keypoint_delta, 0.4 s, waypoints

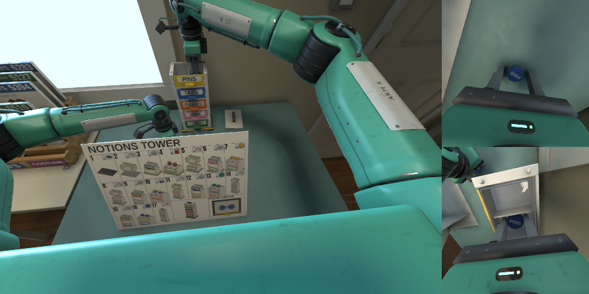R -90 328 564, 0 100 1, -11 -1 99, 34. L -214 571 415, 0 100 -2, -50 2 86, 52. Base. Head -6 54. Camera 586, 0 81 58, 100 0 0

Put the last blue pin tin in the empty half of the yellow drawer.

R500501500501500485498500515 L500500501511500481490500517 B500500500 E500500
